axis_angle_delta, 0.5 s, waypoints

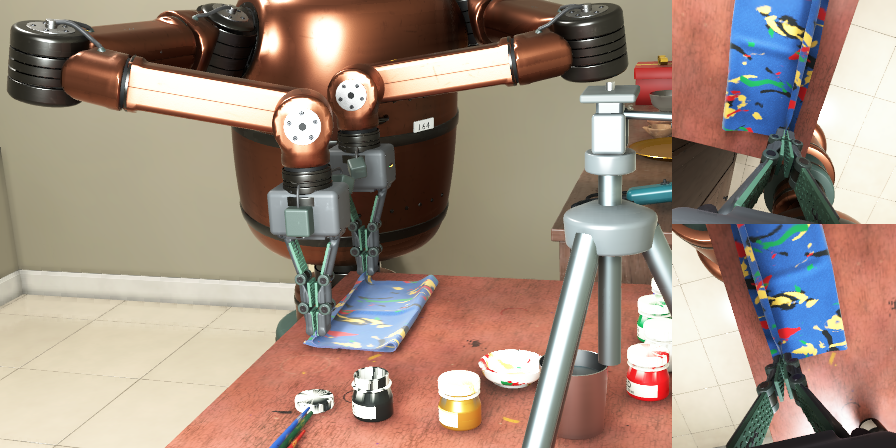R 527 -292 37, 0 0 -100, 68 73 0, 2. L 336 -121 38, 0 1 -100, -70 -71 -1, 2. Camera 1716 -796 511, -88 40 -26, 43 90 -7

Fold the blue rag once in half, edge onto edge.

right position: -0.7 -0.7 -1.0; rotation: 0.00 0.26 0.96 0.6; gripper: 2.6
left position: -0.3 -0.3 -1.2; rotation: -0.86 0.49 0.13 0.1; gripper: 2.6
